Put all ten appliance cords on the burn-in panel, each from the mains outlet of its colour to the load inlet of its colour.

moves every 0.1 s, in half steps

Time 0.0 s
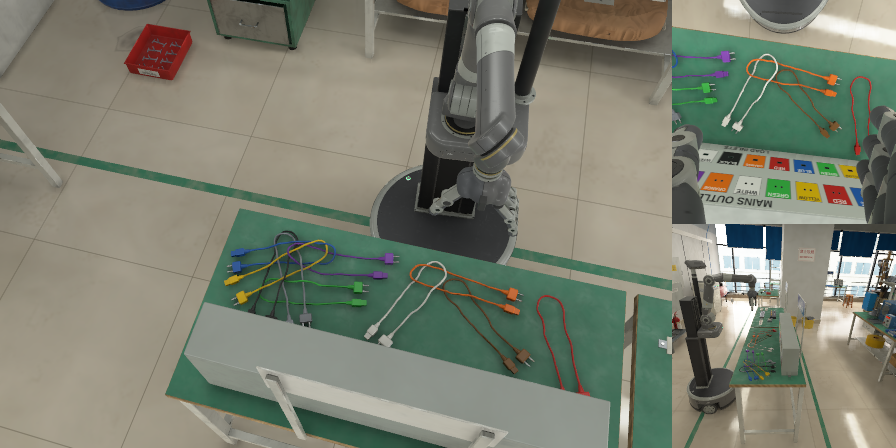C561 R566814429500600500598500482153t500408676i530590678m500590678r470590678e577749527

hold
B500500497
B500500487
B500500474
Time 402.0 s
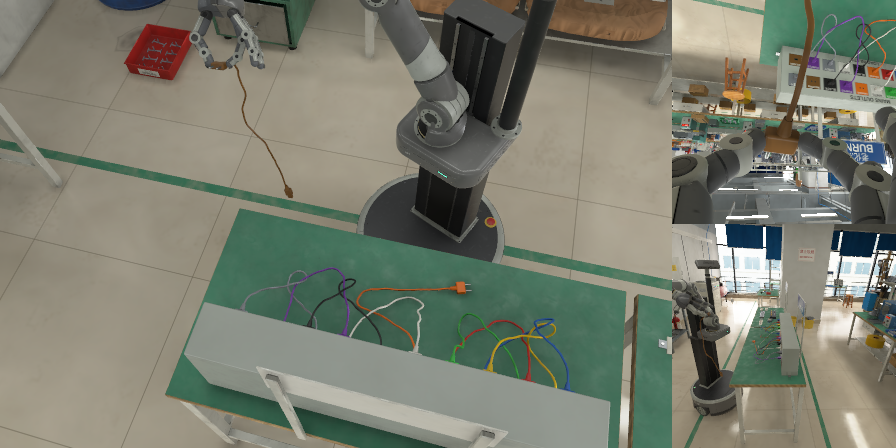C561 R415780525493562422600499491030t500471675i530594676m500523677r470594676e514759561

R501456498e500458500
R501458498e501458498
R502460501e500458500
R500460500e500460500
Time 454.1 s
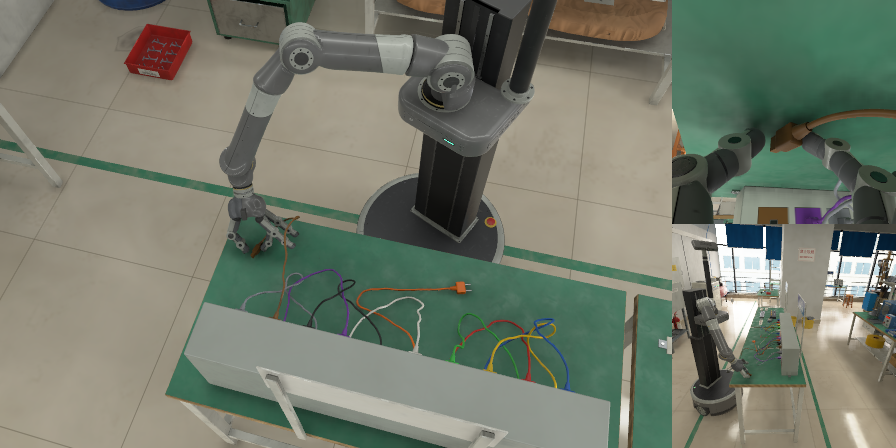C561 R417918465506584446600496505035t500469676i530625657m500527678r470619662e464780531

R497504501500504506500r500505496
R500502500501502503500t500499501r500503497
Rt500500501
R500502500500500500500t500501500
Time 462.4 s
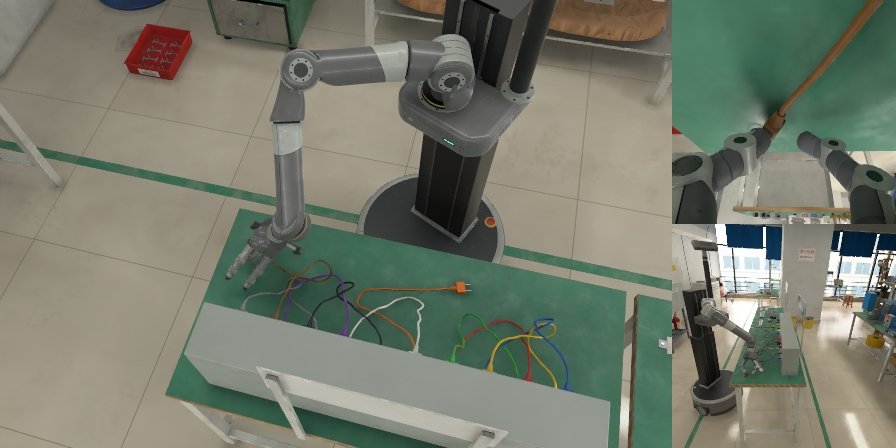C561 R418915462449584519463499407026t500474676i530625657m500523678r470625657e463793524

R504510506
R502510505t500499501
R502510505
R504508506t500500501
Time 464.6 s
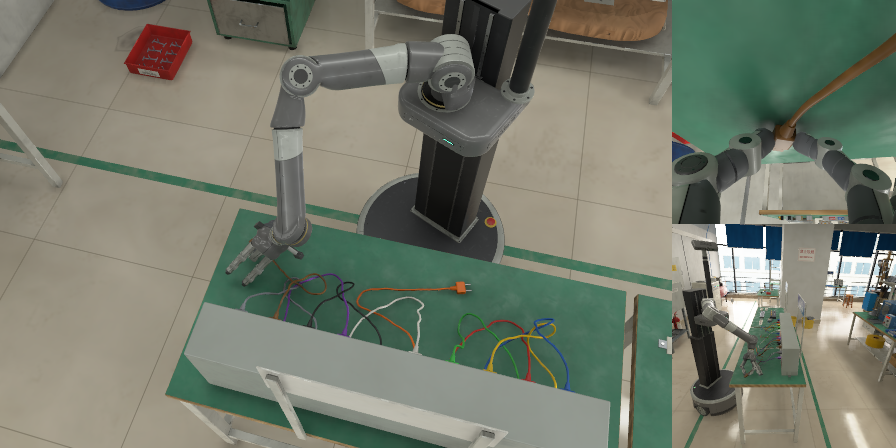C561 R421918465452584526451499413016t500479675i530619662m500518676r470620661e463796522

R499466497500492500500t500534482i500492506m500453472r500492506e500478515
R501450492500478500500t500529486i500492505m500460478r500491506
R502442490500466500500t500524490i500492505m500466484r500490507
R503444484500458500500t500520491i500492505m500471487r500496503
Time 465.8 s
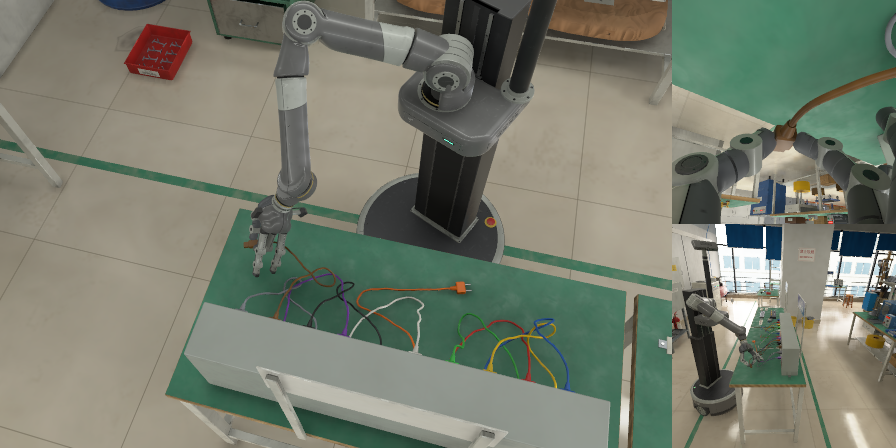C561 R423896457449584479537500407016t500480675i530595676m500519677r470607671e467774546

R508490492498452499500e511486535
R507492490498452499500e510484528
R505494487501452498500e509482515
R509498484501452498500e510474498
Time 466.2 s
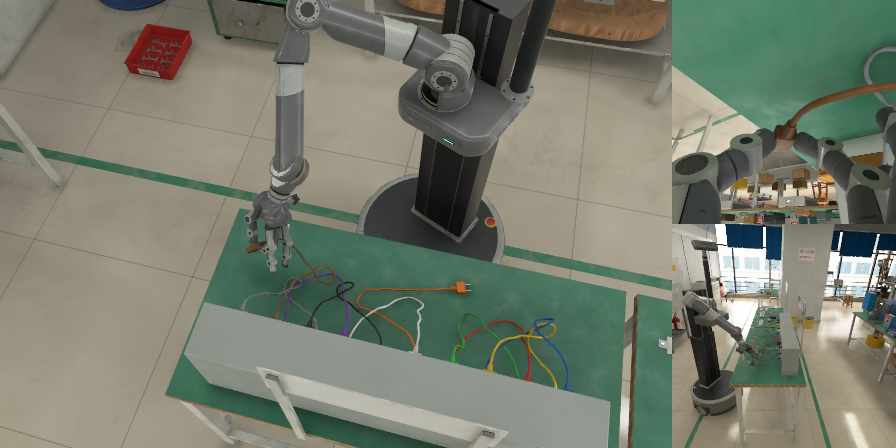C561 R425894454461584463569500427016t500480675i530595676m500519677r470607671e469770552

R509498484498454499500
R506496485498462499500
R505498487500472500500
R507502490501478498500
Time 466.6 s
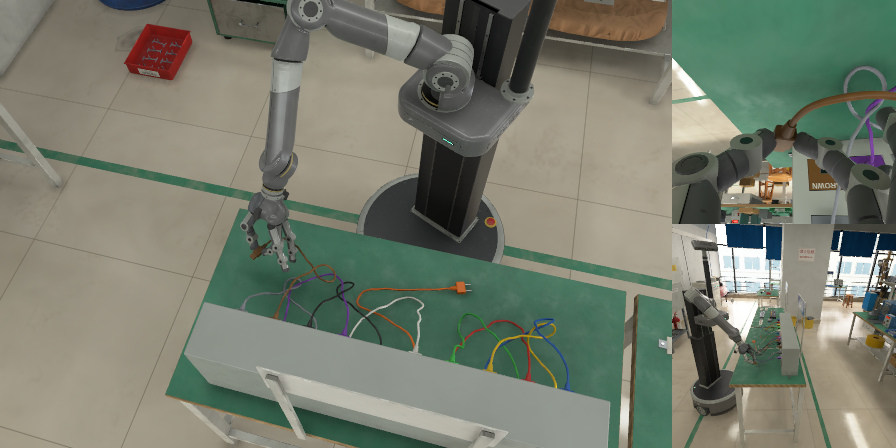C561 R427894451473584452587500450016t500480675i530595676m500519677r470607671e471763546

R507502490501478498500t500531484i500497501m500456474r500499500
R502496486499474502500t500526488i500495502m500462481r500498501e529444380
R506496481499470502500t500521491m500470486
R509500484501470498500t500517493i500499501m500476490r500495502
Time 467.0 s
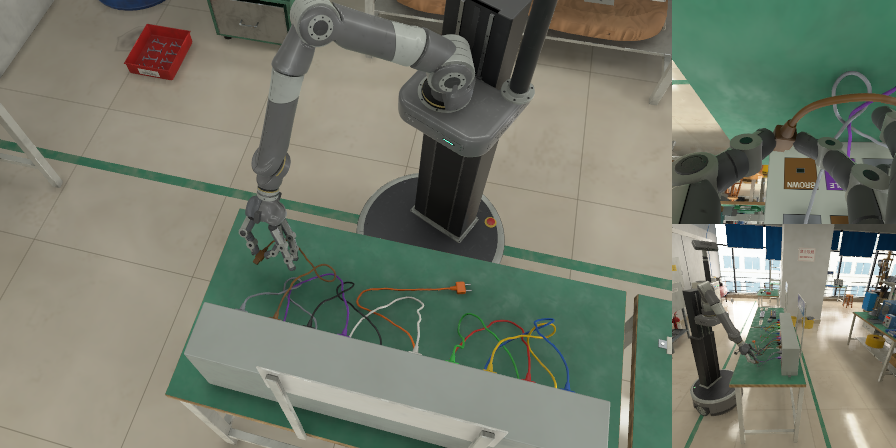C561 R428894448483583448595500469016t500480675i530591678m500519677r470606672e476753524

R509500484501472498500i500502500r500496502
R509502484503476499500t500517493i500503499m500476490r500496502
R506502492r500496502
R503500497500496500500
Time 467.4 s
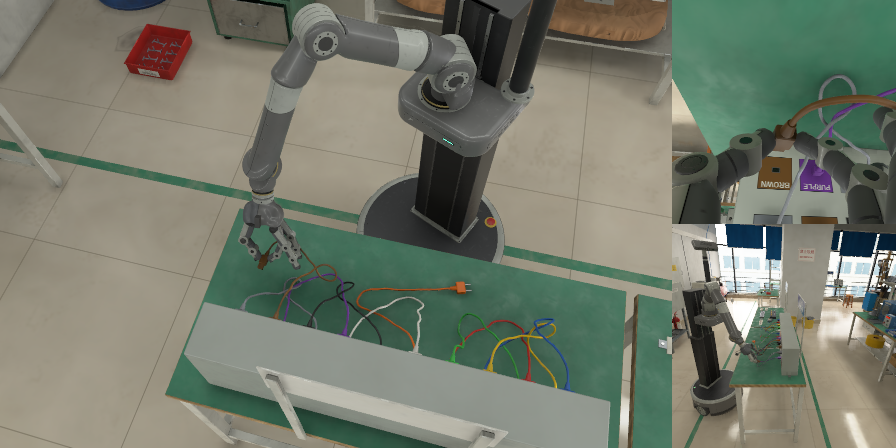C561 R430894445492584447599499485017t500480675i530593677m500520677r470600674e478753515

hold
R500500500
Ri500501499m500475489r500498501
hold
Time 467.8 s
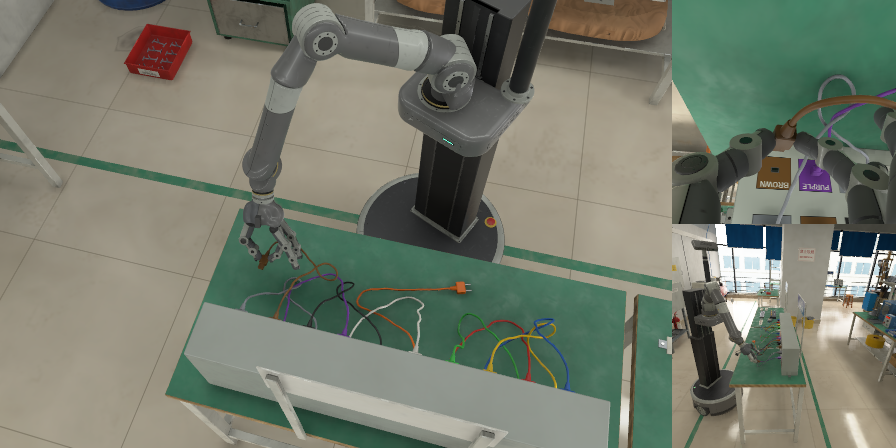C561 R430894445493584446599499485017t500480675i530593677m500519677r470598675e478753515

hold
R501500498
hold
hold
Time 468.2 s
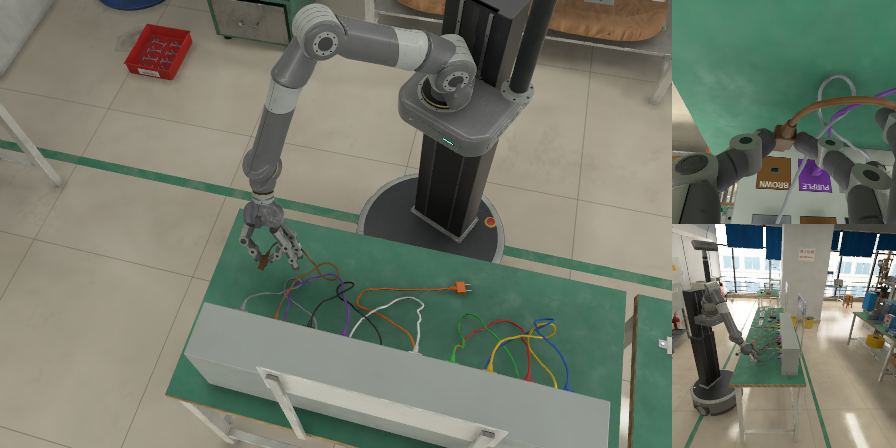C561 R430894444493584446599499485017t500480675i530594676m500519677r470597676e478753515

hold
R497504486498498499500
R493510471498496499500
R492514457500494500500
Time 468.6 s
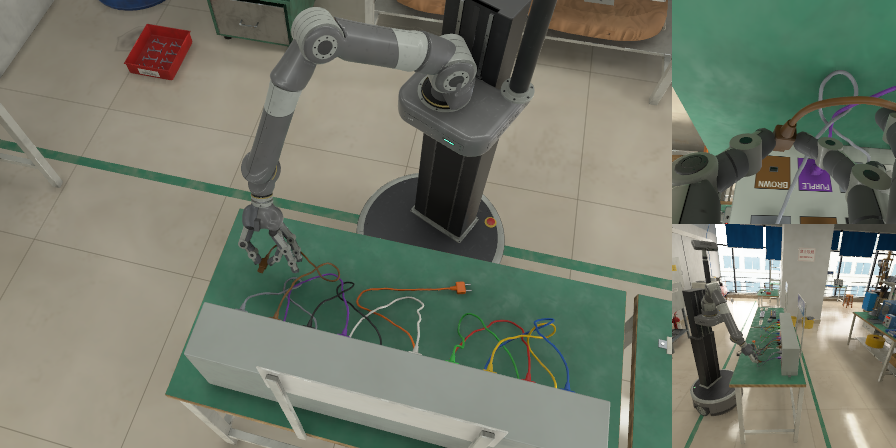C561 R429895441494584446599499487017t500480675i530594676m500519677r470597676e477755513

R491514450498494499500
R490514448497494501500
R488514447497494501500
R488512447498494499500
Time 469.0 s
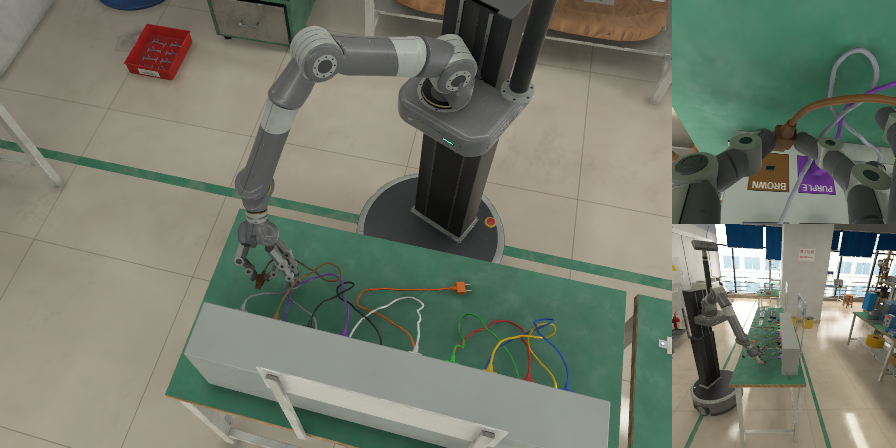C561 R427898430497583444600498491017t500480675i530594676m500519677r470597676e476762504

R492512447498494499500
R491510449498494499500
R492508453t500518493m500472488
R494506463t500517493m500475489r500499500
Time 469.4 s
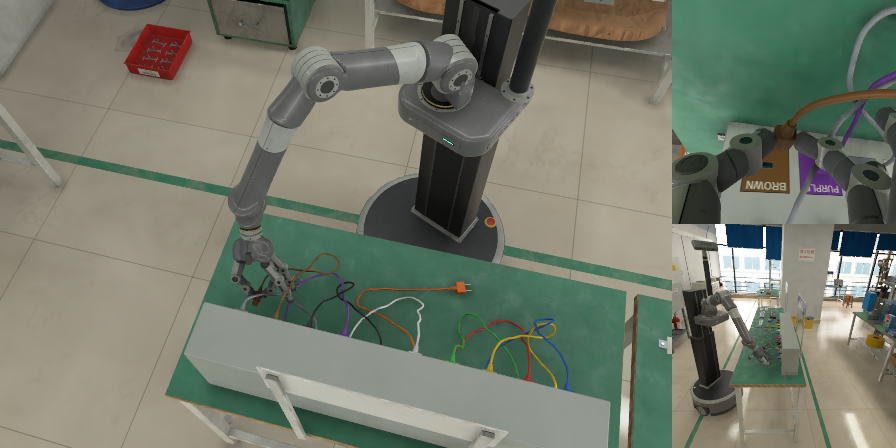C561 R425901418500582443600497496017t500480675i530594676m500519677r470597676e477768496

R496504472499500502500
R498502484r500499500
Rr500499500
hold
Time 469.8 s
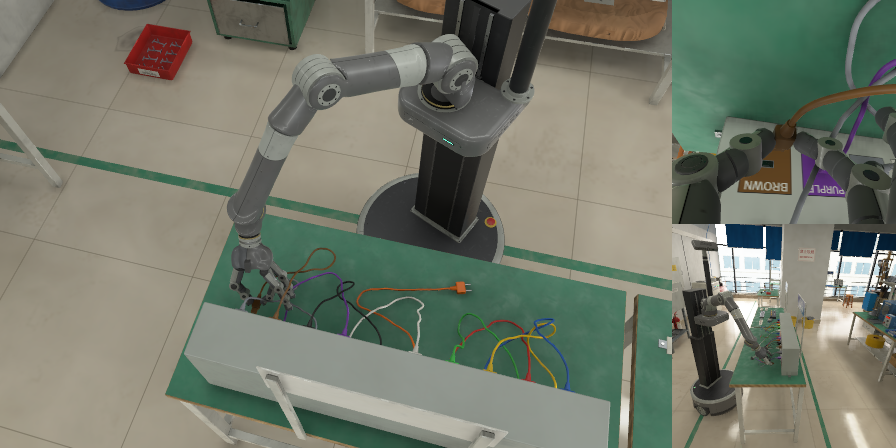C561 R425901415500582443600498496017t500480675i530594676m500519677r470595676e477770493

hold
hold
hold
hold
hold
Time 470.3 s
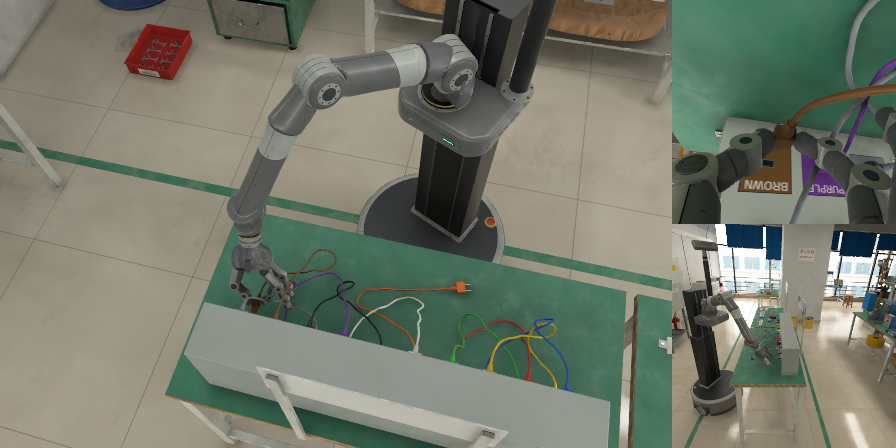C561 R425901415499582443600498496017t500480675i530594676m500519677r470594676e477770493

R496500483
R491500466
R489500454500502500500
R490500452
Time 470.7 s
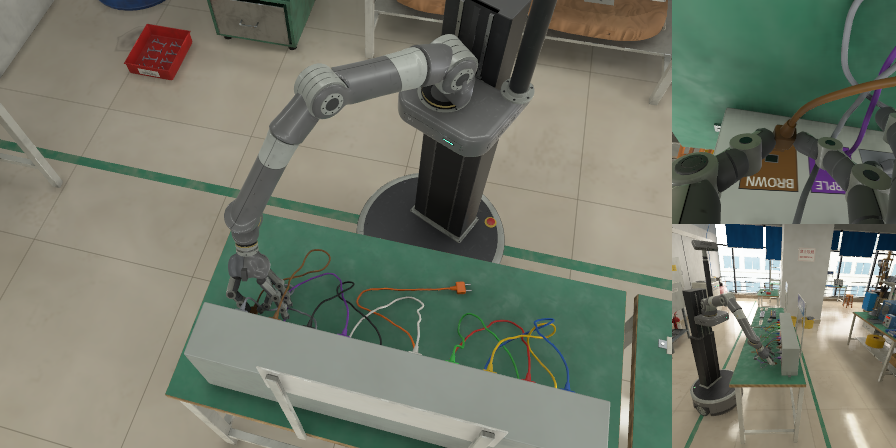C561 R423902407499582443600498495017t500480675i530594676m500519677r470594676e478773489

R490498457
R491498466t500519492m500472488
R492500473t500522490m500467484
R494500478t500526488m500462480
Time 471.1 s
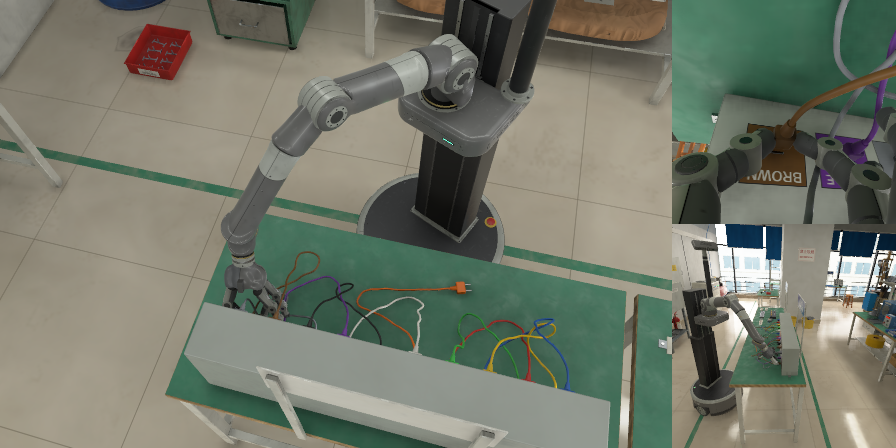C561 R421901400499582443600498495016t500480675i530595676m500519677r470594676e480778483

R494500482t500529485m500458476
R494498482499502502500t500533483m500454472
R495498481t500536480m500450467
R494498478
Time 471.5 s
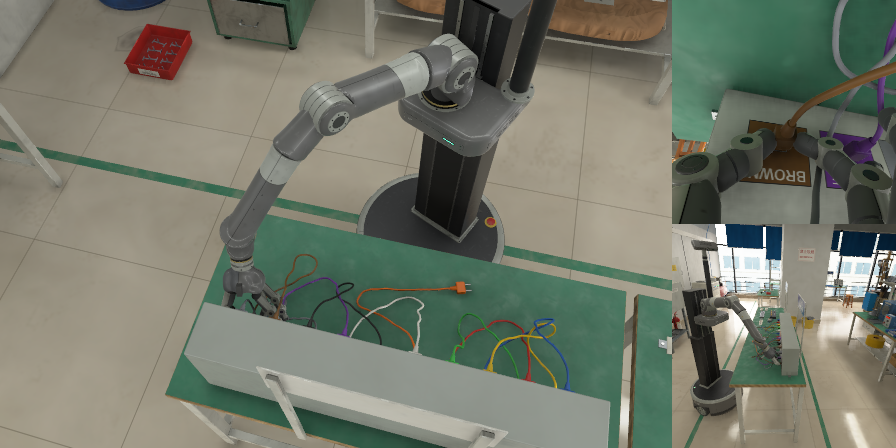C561 R420902397499583444600499496015t500481675i530596675m500519677r470594676e481780481

R495498476
R494498474
R493498471e500514496
R493498466
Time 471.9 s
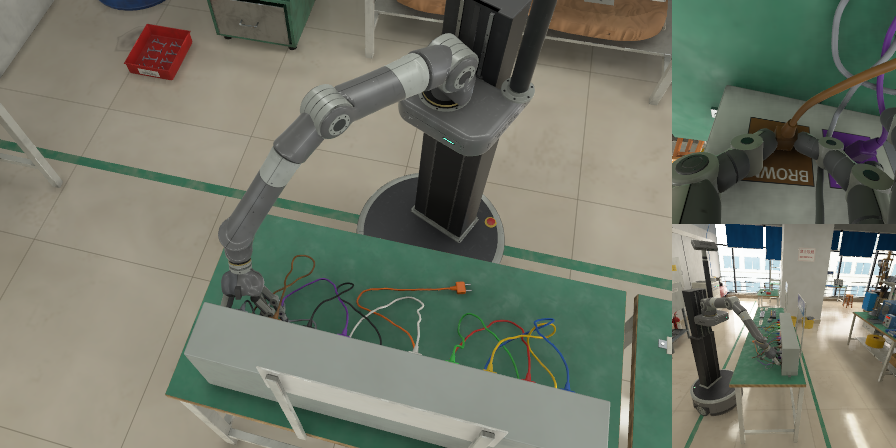C561 R419902396499583444600499497015t500482674i530598674m500520677r470594676e481782480

R494496467
hold
hold
hold
R502496486
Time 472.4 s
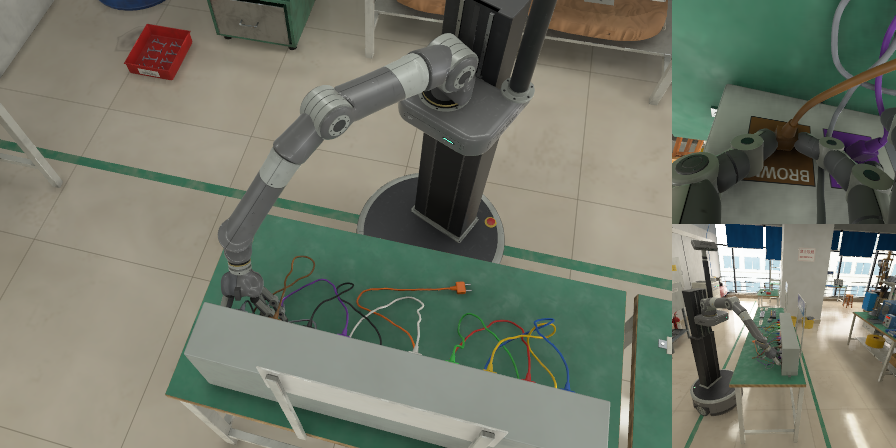C561 R419902396499583444600499498015t500482674i530598674m500520677r470594676e481783480

R505496498496506498500t500533482i500497502m500449468
R504498502t500525488i500504498m500460479r500508496
Rt500507497i500514492m500484494r500517491
Rt500494501i500521486m500503501r500526484
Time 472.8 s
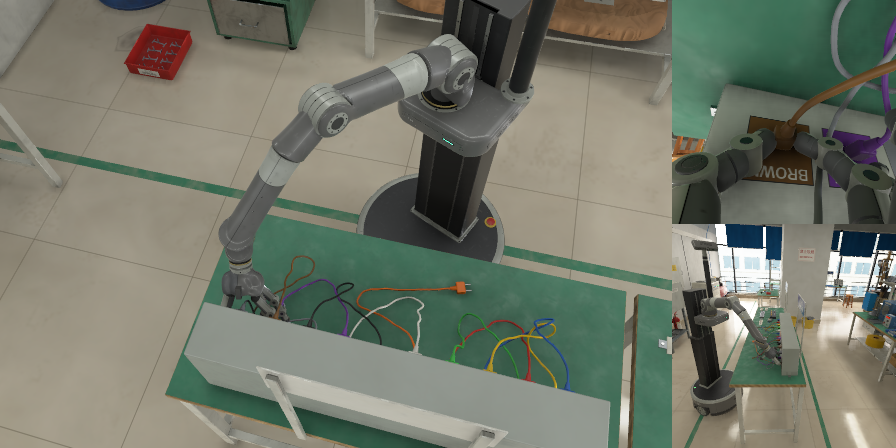C561 R420902396499582443600499497016t500480675i530604672m500519677r470602672e480781481

Rt500493501i500521485m500505501r500519487
Rt500494501i500517487m500506501r500513489
R501500503t500494501i500507495m500507501
R505494519t500496500m500506501
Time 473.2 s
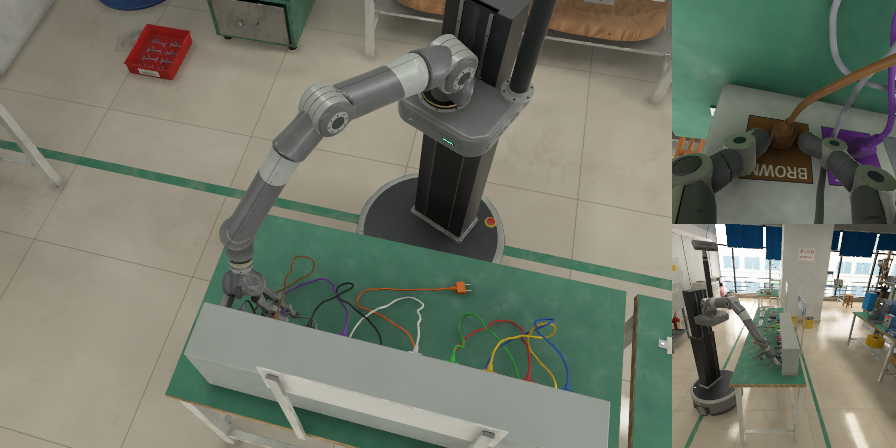C561 R420901396499582443600499496029t500473676i530626656m500525678r470623658e481781482

R509486536t500498500r500502499
R505480554
R499480569t500501500
R484482574
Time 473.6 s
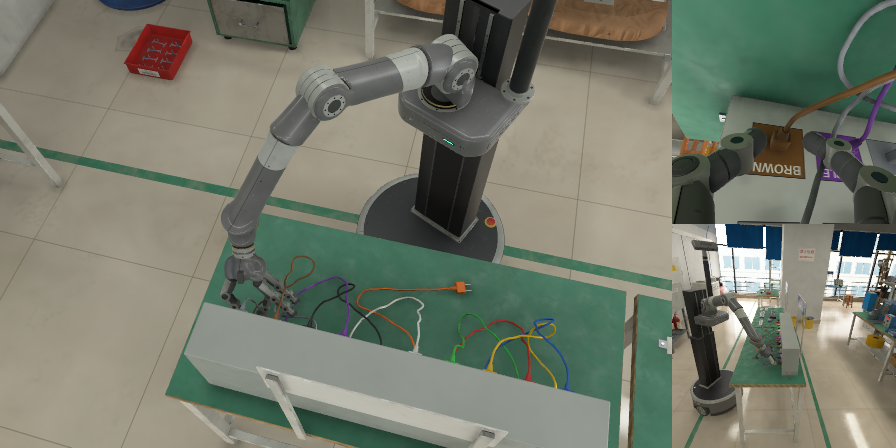C561 R421898407498582443600499495034t500471676i530625657m500529679r470625656e479772489

R474486572t500499500
R465488568t500499500m500499500
R457484565
R456478564m500498500e486494538
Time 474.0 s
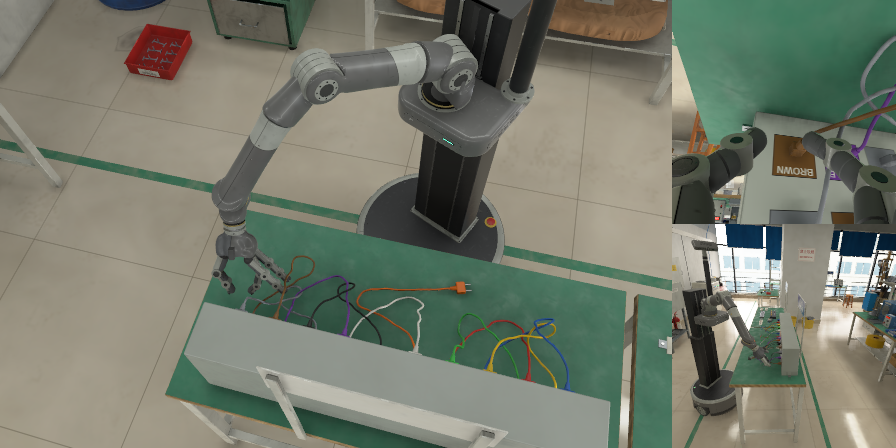C561 R413894422498582443600499495034t500471676i530625657m500528679r470625657e476769497

R460470559e491488537
R474456552e499474532
R488442545
R501432538
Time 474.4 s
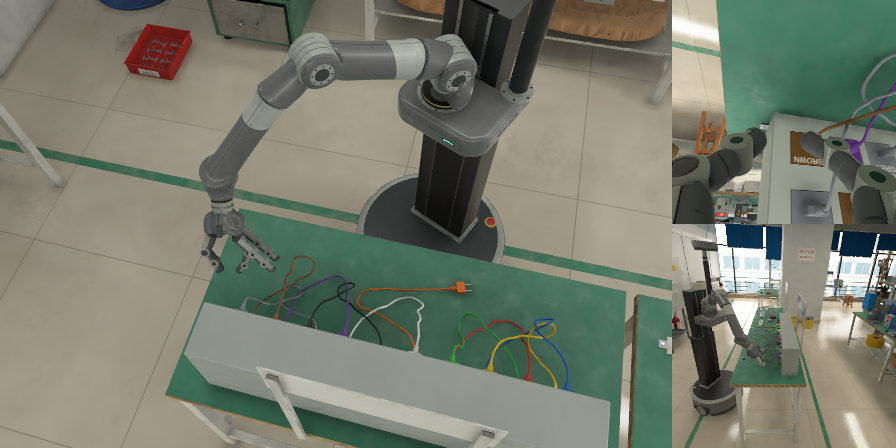C561 R407885434498582443600499495033t500471676i530625657m500527679r470625657e476763505

R508430532
R511434526
R508446521
R505468513
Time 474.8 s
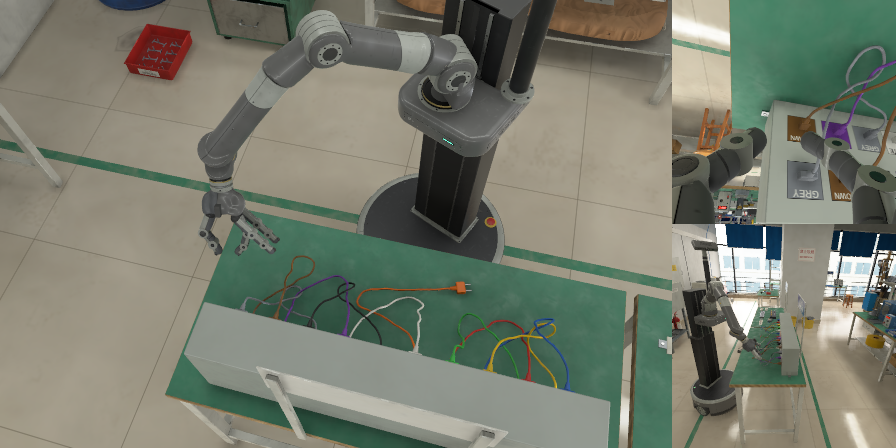C561 R409871440498582443600499495033t500471676i530625657m500527679r470625657e481751509

hold
hold
hold
R521484496500492500500t500497500m500504500
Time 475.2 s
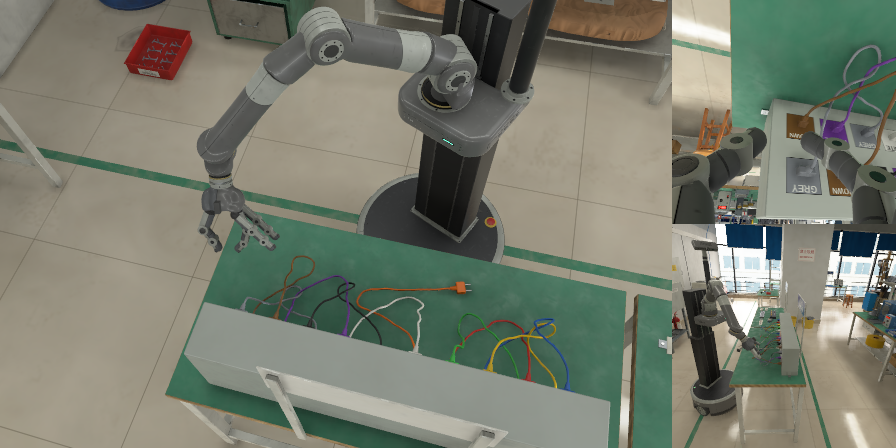C561 R409869441498582443600498495033t500471676i530625657m500527679r470625657e481750509

R545470495503484499500t500493500m500507500
R573474492504478500500
R593488491504472500500e526462505
R602496489503470499500
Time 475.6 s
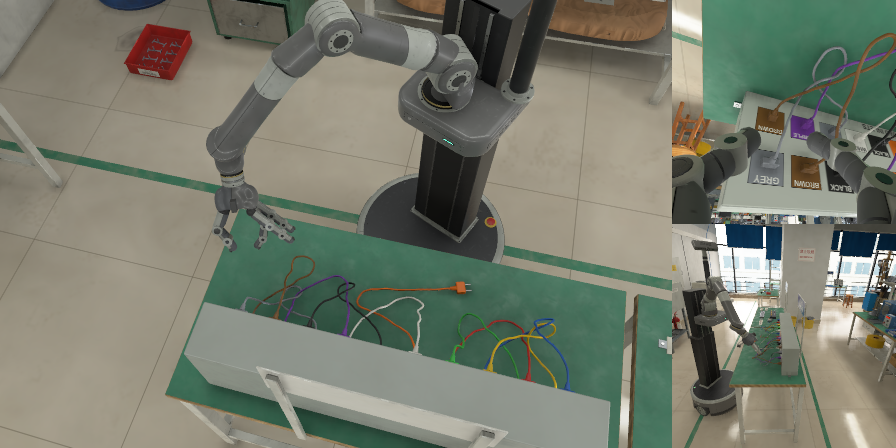C561 R424865439507583445599499511046t500465676i530625657m500533679r470625657e487743509

R602498491502470501500
R604500490504470502500
R605498488504470500500
R602500489504470500500
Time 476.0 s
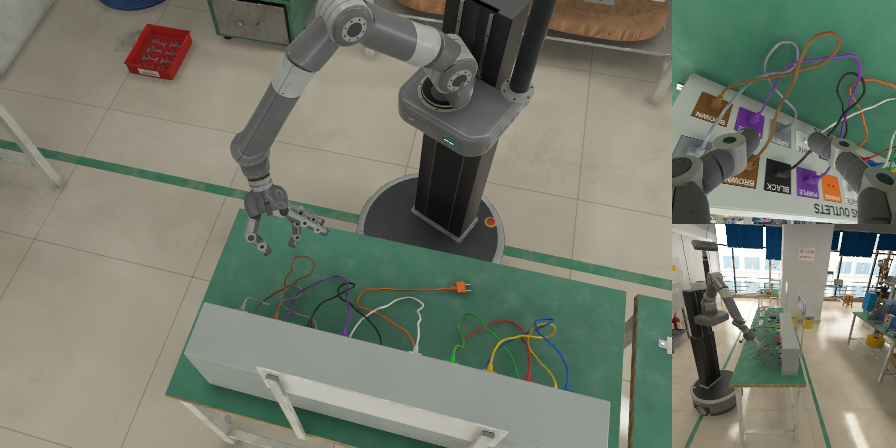C561 R447864438518585450594499533047t500464676i530625657m500534679r470625657e494735508

R602500489504470500500
R604500490504470500500
R605500488503470499500e529480493
R602500489503470499500e528482495
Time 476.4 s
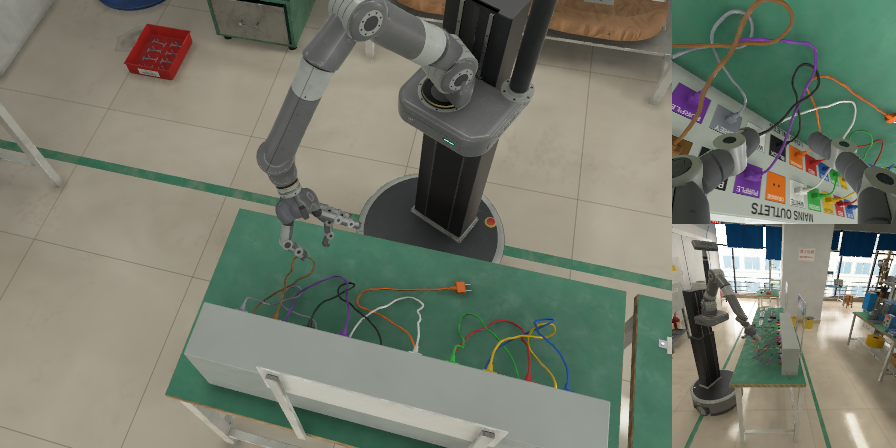C561 R471865436528586458584499554047t500464676i530625657m500534679r470625657e501730506

R602498491504470502500e531482489
R602498489504470502500
R605500488504470502500
R604500490504470502500
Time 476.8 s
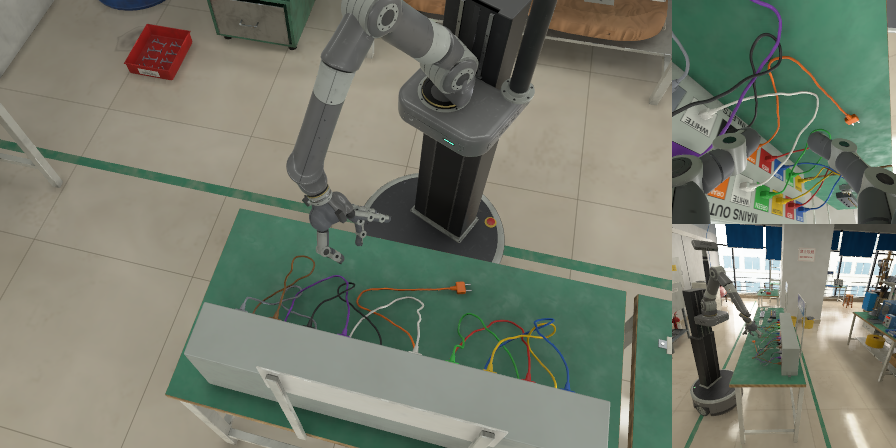C561 R494865434535588467570499571047t500464676i530625657m500534679r470625657e509726503

R602498489502470501500
R605500488502472501500
R602500489501472503500
R604500490503470503500
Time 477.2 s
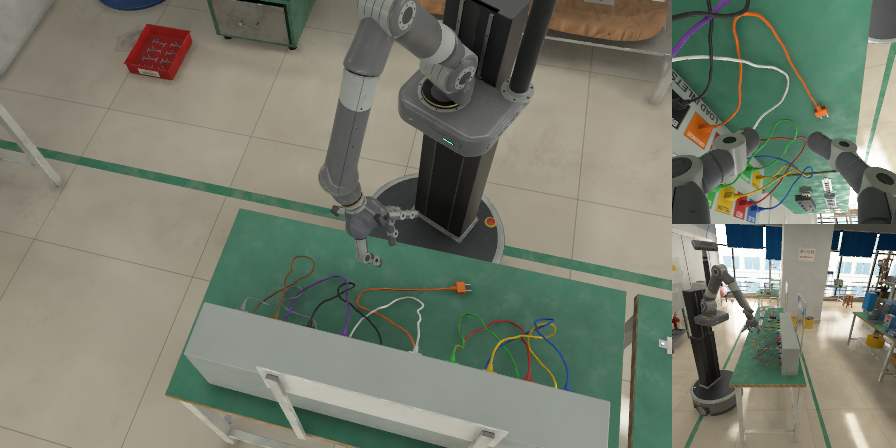C561 R517865432540589476553499585047t500464676i530625657m500534679r470625657e517723499

R605498488503470503500
R605500488501470503500
R604500490502472501500e528498479
R604500490501472503500e529500478
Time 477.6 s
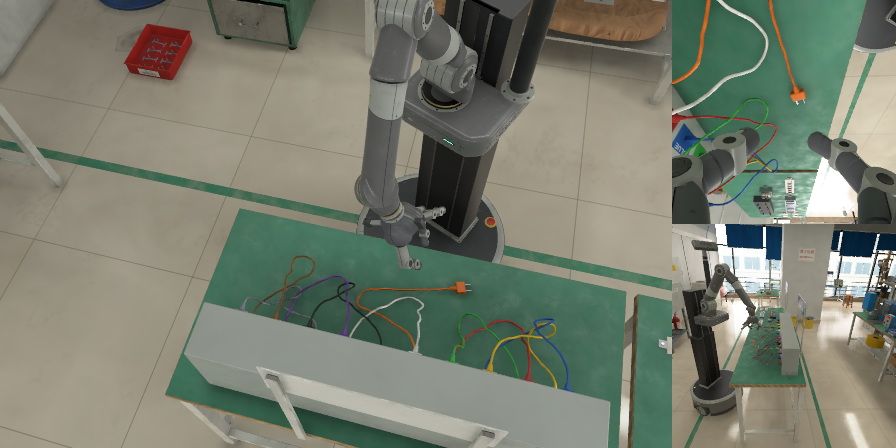C561 R540865430542590487532499595047t500464676i530625657m500534679r470625657e525721494

R602504489501470503500
R595524490501470503500
R583548489501470503500
R555574493499472502500e512546425
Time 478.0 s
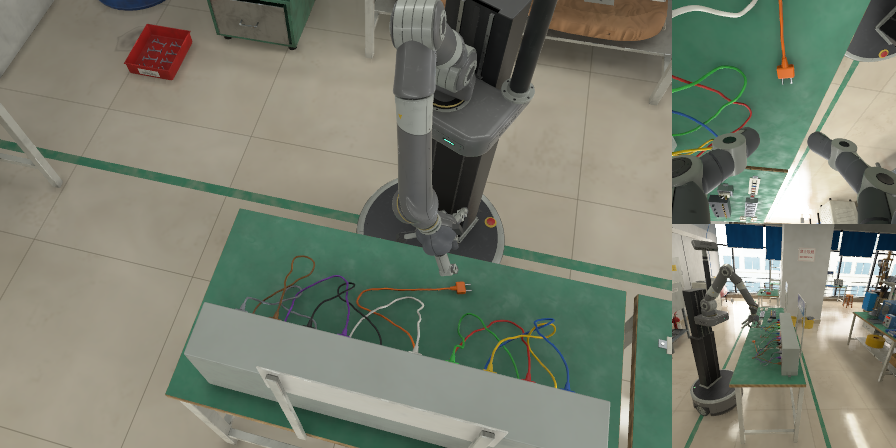C561 R562870428541591498509498600047t500464676i530625657m500534679r470625657e531725484

R528594496499472502500e519556415
R510602498498472504500e521566414
R501604498498472504500e522570418
R498600499498472504500e520572428
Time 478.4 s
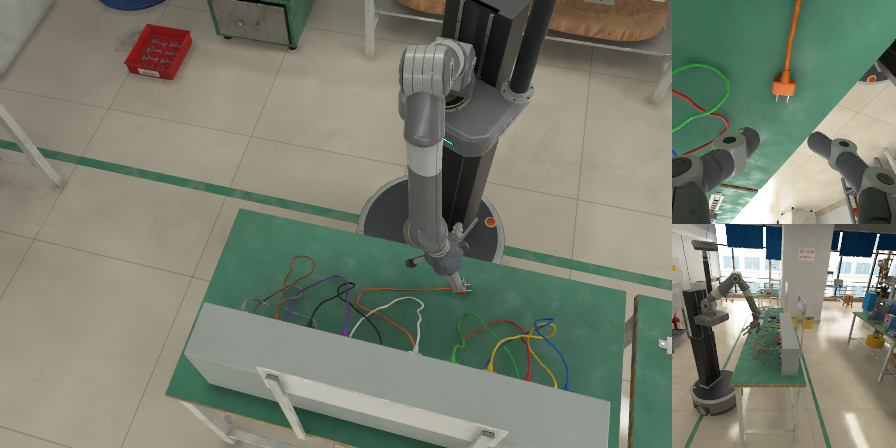C561 R565892427539592506487499599047t500464676i530625657m500534679r470625657e535739465

R500592500498476504500e519570439
R500574500498482504500e520556454
R500552500498490504500
R499526502499496502500
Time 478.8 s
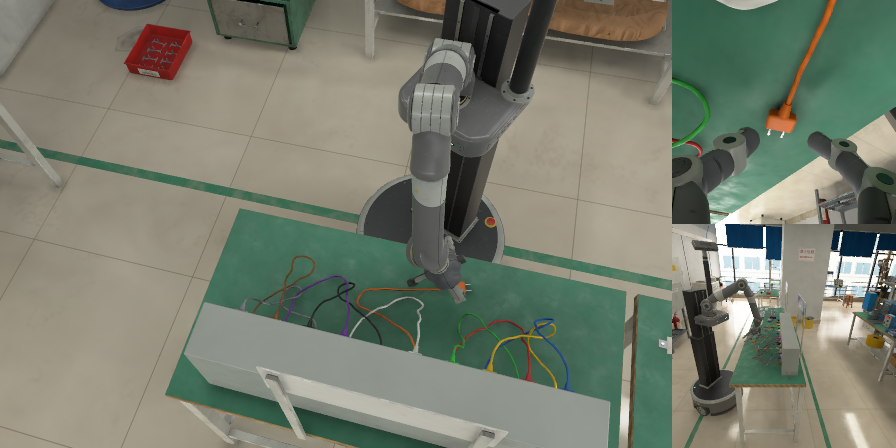C561 R565909427536593511473499596047t500464676i530625657m500534679r470625657e538753454

hold
hold
hold
hold
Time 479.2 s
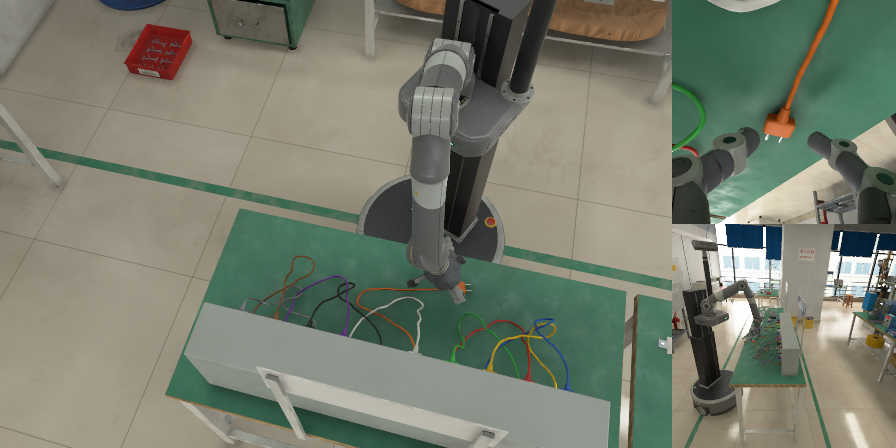C561 R565910428536593512472499596047t500464676i530625657m500534679r470625657e538753454

hold
hold
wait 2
R506510502
R512522503499502502500
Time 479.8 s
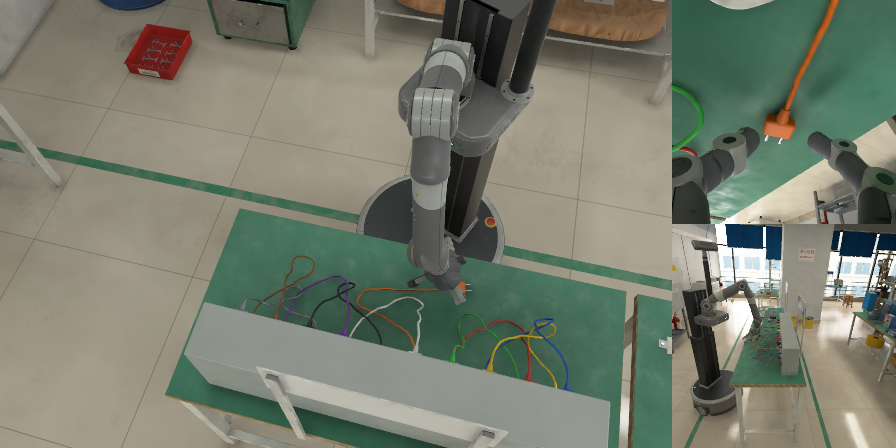C561 R566912428536593511472499596047t500464676i530625657m500534679r470625657e538754454

R513528501
R511528500
R506524500
R502518501
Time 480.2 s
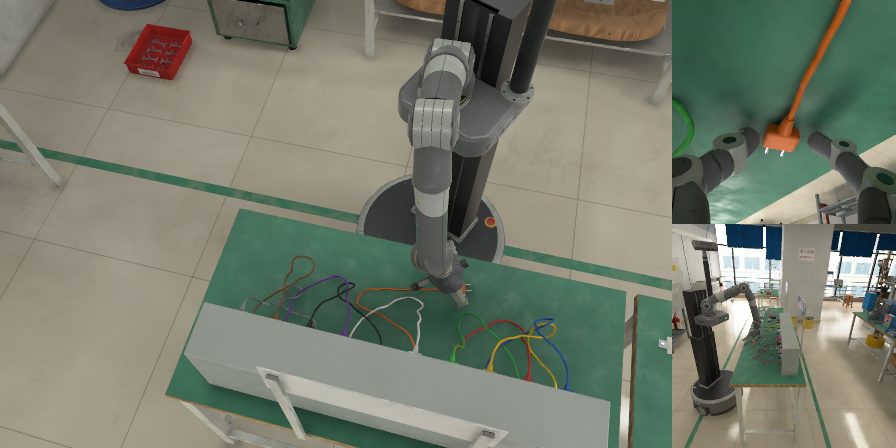C561 R568917428535593511473499596047t500464676i530625657m500534679r470625657e539759451

R502510501
hold
hold
Rt500505500m500494499
hold
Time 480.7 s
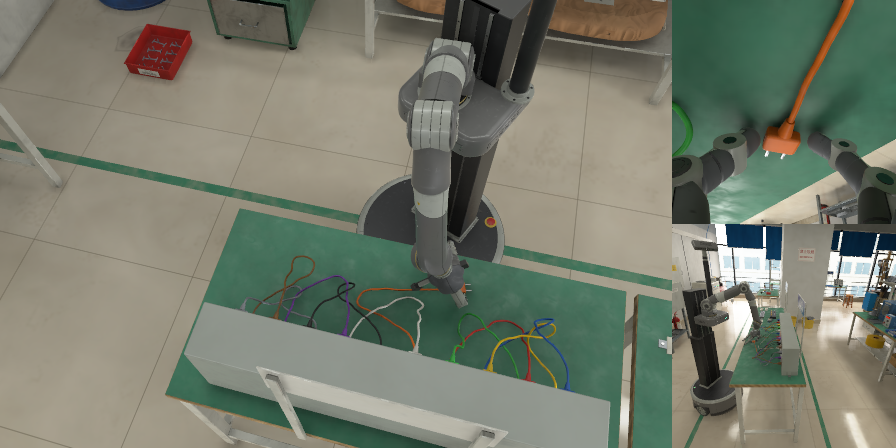C561 R568918428535593510473500596045t500465676i530625657m500533678r470625657e538759450

Rm500494500
Rt500505500m500495500
Rt500505500m500495500
Rt500505500m500495500
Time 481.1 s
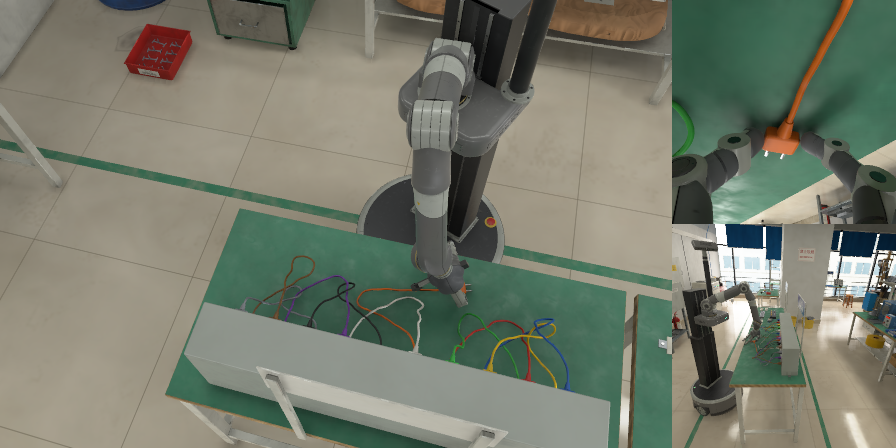C561 R568918428535593510473500596035t500469676i530625657m500526678r470625657e538759450

Rt500513496i500498502m500480493r500498502
Rt500527489i500494505m500460480r500495504
Rt500538482i500492507m500448467r500491507
Ri500493506r500492506
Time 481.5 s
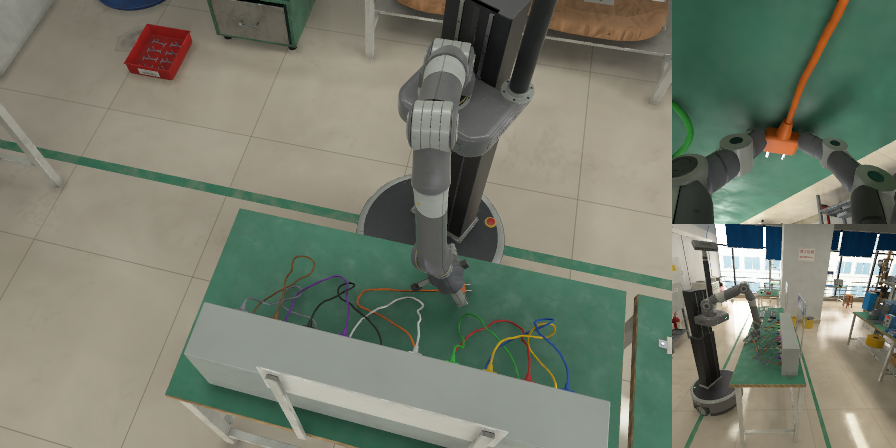C561 R568918428535593510473500596030t500471675i530619662m500524677r470618663e538759450

R492498499i500492506m500448468r500492506
R480492491i500491506r500492505
R463480480500510500500t500532486i500492506m500453474r500492505
R449464472500528500500t500527489i500492505m500460480r500492505
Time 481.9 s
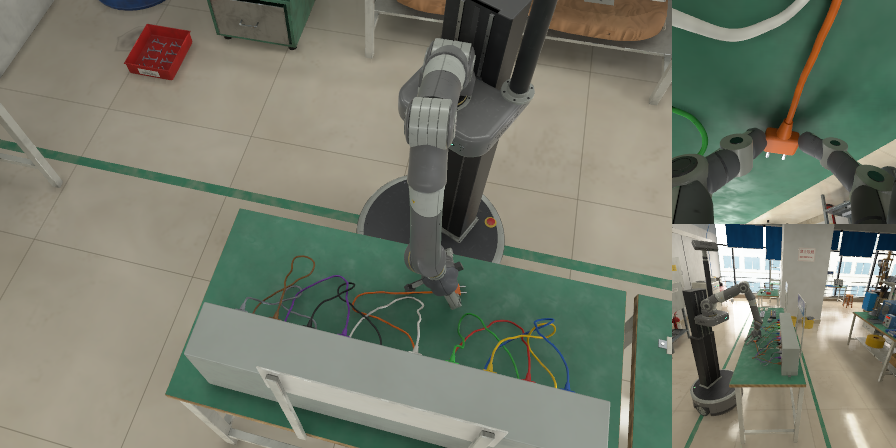C561 R562915425536593508479499598030t500471675i530610669m500524677r470608669e537758451

R450442474500540500500t500522493i500492505m500467486r500492505
R462418482500548500500t500521493i500496502m500468487r500492505
R477404492500554500500t500525491i500504497m500463483r500491504
R492398499500554500500t500529489i500508495m500458479r500493503
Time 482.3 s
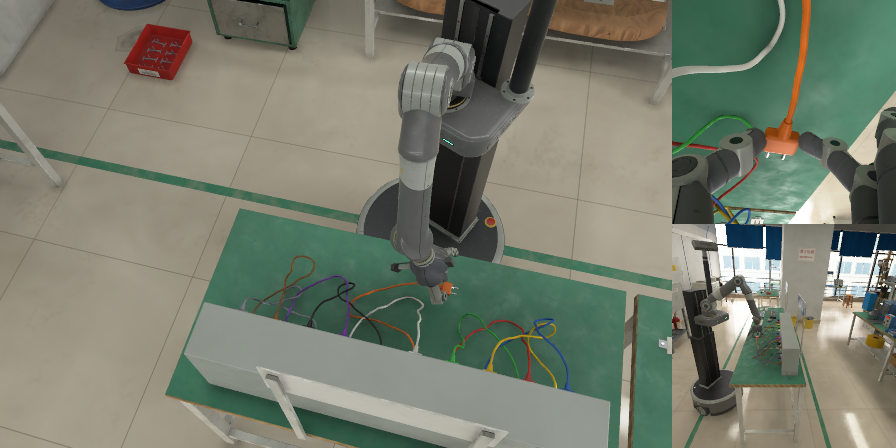C561 R555896421536593494517499598030t500471675i530599676m500524678r470597675e534744462

R497398501500554500500t500532486m500454474r500495502e521414574
R499398502501554498500t500535484m500449470e530418578
R491402496501552498500t500537483i500506496m500447468e539428577
R478408486502552501500e542440570
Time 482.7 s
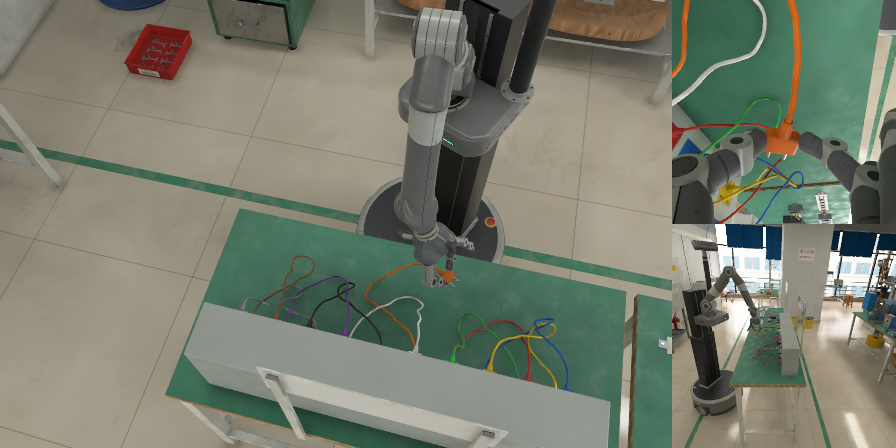C561 R553874420531593480556499583030t500471675i530602674m500524677r470595676e541725479

R456426471502554501500e531460550
R434454455500552500500e515484521
R421478445500552500500
R418490443500554500500
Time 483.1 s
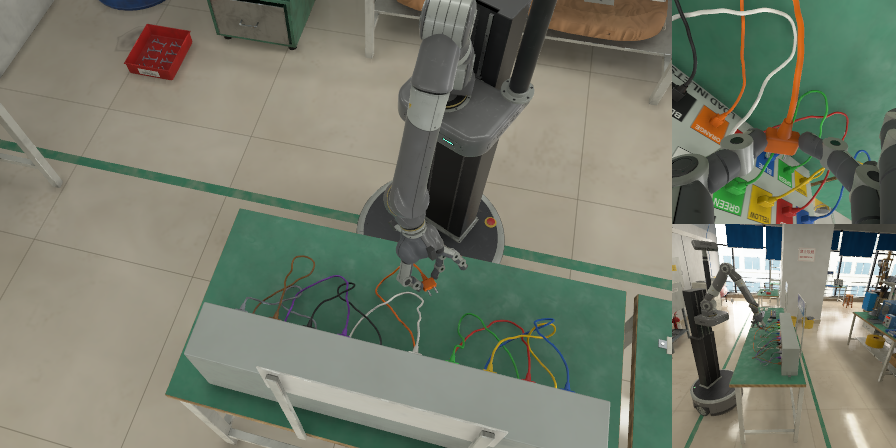C561 R538865409520593470585499553029t500472675i530602674m500524677r470595676e545720486

R418496443500554500500
R418498443500554500500
R421506445500552500500
R431518447499550502500
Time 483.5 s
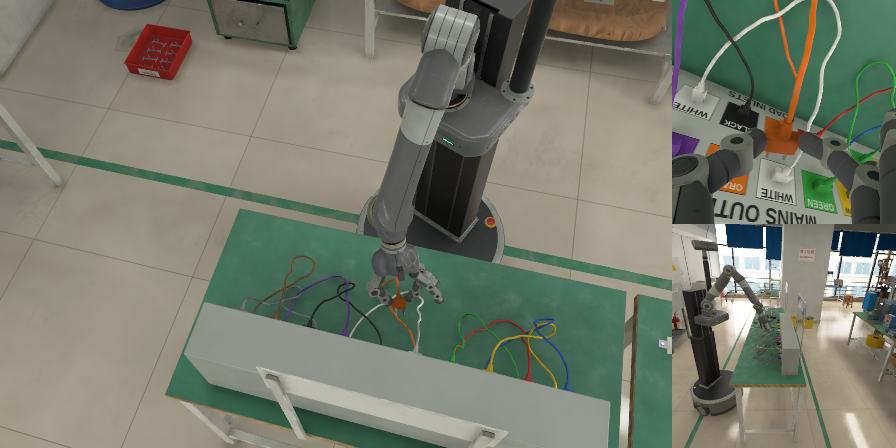C561 R521865397508593464599498515029t500472675i530602674m500524677r470595676e546725479

R447530456499542502500
R469538472499528502500
R487532486499516502500
R497516497
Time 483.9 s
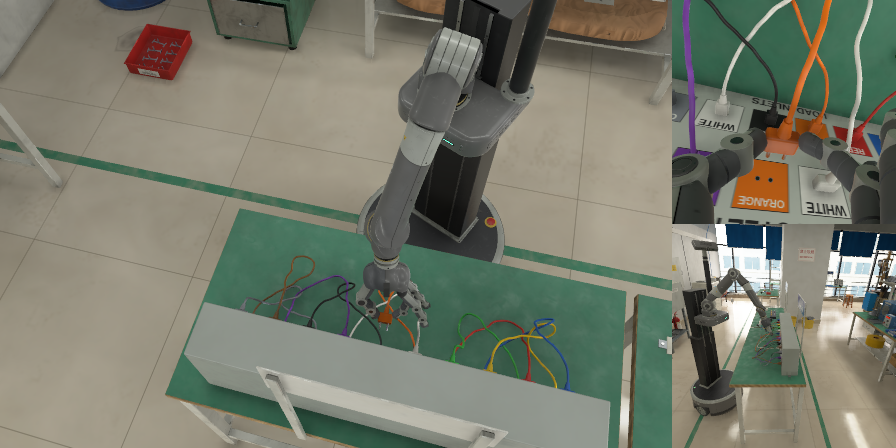C561 R514872391500593464600498496029t500472675i530602674m500524677r470595676e547731470

Rt500534484m500450470
Rt500529488i500503498m500456477r500496502
Rt500524491i500501499m500463483r500492503
R498500490500502500500t500518494m500471488
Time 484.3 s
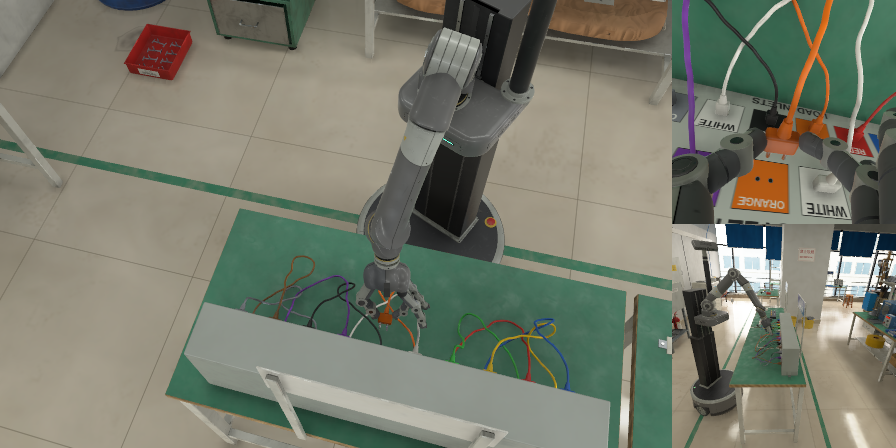C561 R514872391500593463600499496030t500471675i530599676m500524678r470589678e547731470

R493500475500504500500t500517495i500505497m500473490r500499500
R492502462499504497500i500508495r500504499
R488502456499506497500
R486502457i500507496r500504498
